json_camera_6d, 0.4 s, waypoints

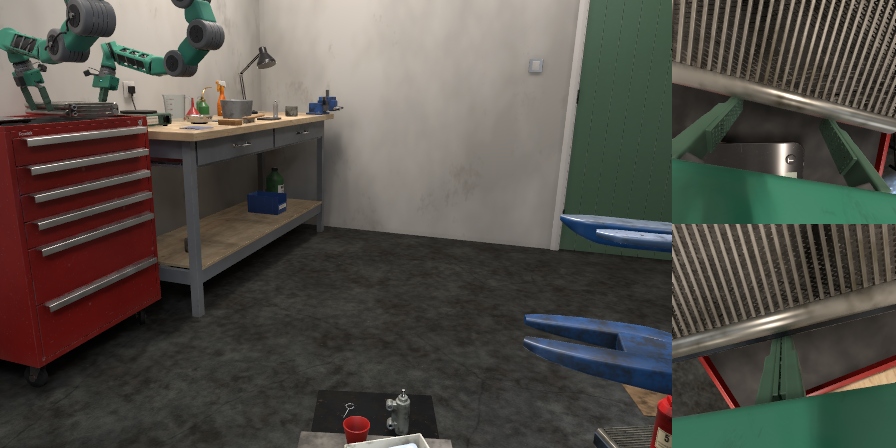R -986 -482 2213, -18 98 -1, -84 -15 52, 0. L -1119 -443 2003, 15 86 49, 85 15 -51, 104. Base. Camera 830, 1 -97 -26
{"right": {"position": [-0.986, -0.482, 2.213], "rotation": [-0.511, -0.098, -0.854, -0.841, -0.151, 0.520], "gripper": 0.000}, "left": {"position": [-1.119, -0.443, 2.003], "rotation": [0.513, -0.490, 0.705, 0.846, 0.146, -0.513], "gripper": 0.104}, "base": [0.000, 0.000, 0.000]}

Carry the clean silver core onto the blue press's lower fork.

{"right": {"position": [-0.954, -0.541, 2.166], "rotation": [-0.497, -0.134, -0.857, -0.845, -0.147, 0.513], "gripper": 0.000}, "left": {"position": [-1.074, -0.507, 1.976], "rotation": [0.505, -0.529, 0.682, 0.846, 0.147, -0.512], "gripper": 0.104}, "base": [0.000, 0.000, 0.000]}
